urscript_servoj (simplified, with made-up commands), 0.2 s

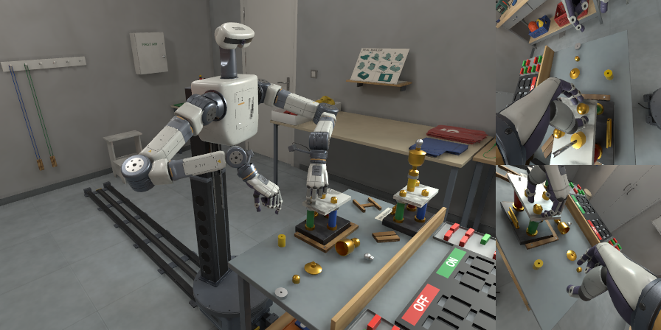R joints -16 63 3 136 47 -65 26, 401 -299 202, 0 0 -100, 96 26 0, 32, tips 15 14 125, 15 79 126, 7 44 74, -10 40 66, -21 39 59. L joints 72 12 -89 90 70 -63 7, 483 -95 173, -7 20 -98, -31 93 21, 33, tips 15 -23 124, 24 -70 125, 6 -71 125, -10 -40 66, -21 -39 59. Torso joints 807. Base. Camera 870 -1145 775, -50 78 -38, 85 53 -3
right: servoj([-0.2769, 1.1075, 0.0569, 2.3771, 0.8155, -1.1389, 0.4625])
right: rq_move(170)
right: set_thumb([0.015, 0.014, 0.125])
right: set_index([0.015, 0.079, 0.126])
right: set_middle([0.007, 0.044, 0.074])
right: set_ring([-0.010, 0.040, 0.066])
right: set_little([-0.021, 0.039, 0.059])
left: servoj([1.2636, 0.2106, -1.5501, 1.5642, 1.2173, -1.0917, 0.1276])
left: rq_move(168)
left: set_thumb([0.015, -0.023, 0.124])
left: set_index([0.024, -0.070, 0.125])
left: set_middle([0.006, -0.071, 0.125])
left: set_ring([-0.010, -0.040, 0.066])
left: set_little([-0.021, -0.039, 0.059])
set_torso([0.807])
set_base([0.000, 0.000, 0.0000])

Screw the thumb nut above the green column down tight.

right: set_thumb([0.015, 0.015, 0.125])
right: set_index([0.015, 0.080, 0.126])
right: set_ring([-0.010, 0.040, 0.065])
left: servoj([1.2411, 0.2042, -1.5462, 1.6384, 0.9797, -1.2040, 0.6975])
left: rq_move(167)
left: set_thumb([0.015, -0.022, 0.124])
left: set_index([0.024, -0.071, 0.125])
left: set_ring([-0.010, -0.040, 0.065])
set_base([0.000, 0.000, 0.0004])
